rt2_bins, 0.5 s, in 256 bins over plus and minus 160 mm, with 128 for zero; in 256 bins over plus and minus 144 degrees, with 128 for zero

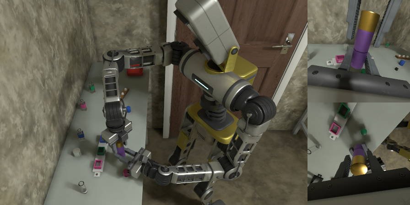R 472 -60 148, 0 0 -100, -98 -20 0, 43. L 474 -65 99, 41 -91 0, -91 -41 0, 30. Base. Camera 688 492 969, -41 -58 -71, -82 58 -1

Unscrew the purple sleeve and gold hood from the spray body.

0 128 128 128 128 128 110 255 128 128 128 128 128 130 255 128 128 128
